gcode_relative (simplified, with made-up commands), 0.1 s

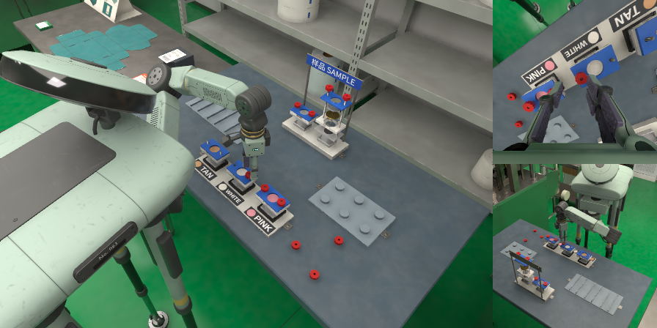R 464 -139 132, 0 0 -100, 68 73 0, 41. Base. Camera -110 -538 899, 55 40 -73, 59 -81 0

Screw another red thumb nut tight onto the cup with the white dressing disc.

G91 G1 X-5.3 Y-16.0 Z4.1 A0.1 B0.0 C9.4 S41.5
